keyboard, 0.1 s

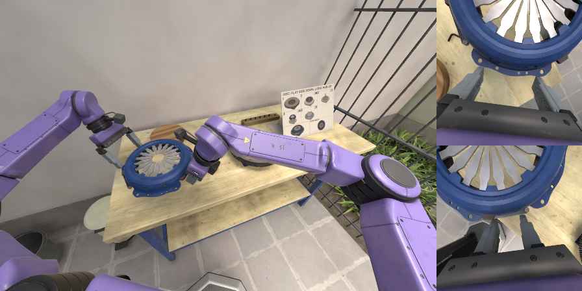R -77 393 285, -35 92 19, 36 -6 93, 40. L -329 397 373, 38 91 -13, -32 0 -95, 94. Base. Camera 1426, 0 68 73, 100 0 0

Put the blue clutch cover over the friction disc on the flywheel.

R> x1 L> x1 B 0 0 -0.2
